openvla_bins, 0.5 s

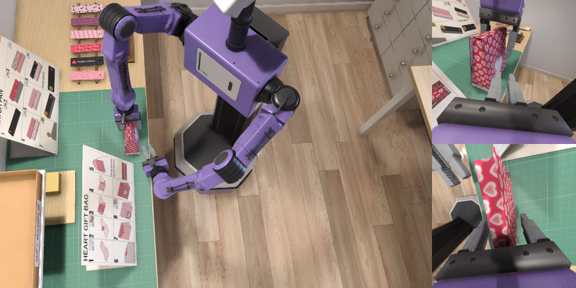R -363 -74 1664, -6 51 86, -99 9 -13, 70. L -286 20 1640, -43 -72 54, 90 -35 26, 15. Base. Camera 1638, 9 -35 -93

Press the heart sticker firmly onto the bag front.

130 111 99 128 128 128 190 122 143 91 76 154 109 109 128 128 128
